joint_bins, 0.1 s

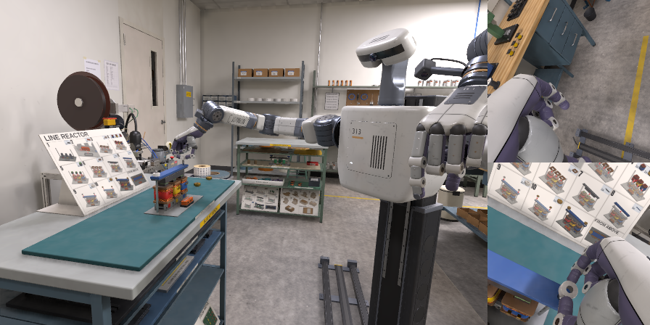R joints 69 89 -59 102 66 -71 62, 521 -545 1019, 14 15 -98, 73 -68 0, 9, tips 17 29 106, 18 61 108, 6 45 64, -10 42 58, -22 41 52. L joints 126 81 -97 118 86 -83 36, 470 370 1124, 0 0 -100, -100 0 0, 45, tips 15 -6 124, 15 -88 126, 7 -44 74, -10 -40 66, -21 -39 60. Torso joints 648. Base. Camera 905 588 1223, -50 -85 -18, -87 50 2

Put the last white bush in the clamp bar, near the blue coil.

127 128 127 128 128 130 128 0 128 128 128 128 128 128 128 128 128 128 128 128 128 128 128 128 128 128 128 128 128 128 119 128 128 128 128 128 128 128 128 128 128 128 128 128 128 128 128 128 128 128
